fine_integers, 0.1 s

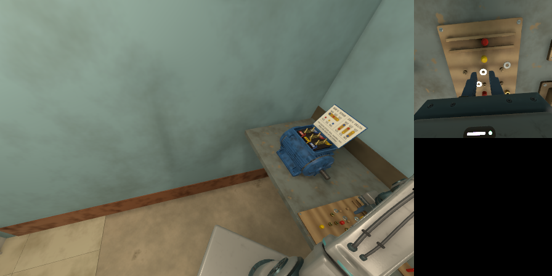R 450 -327 38, 0 1 -100, -80 -60 0, 25. Base. Camera -3 181 749, 64 26 -73, 38 -92 0
45040,-32668,3820,-28031,14092,56,2485,0,0,0

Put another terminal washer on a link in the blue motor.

45045,-32671,3310,-28035,14088,57,2485,1,0,-2
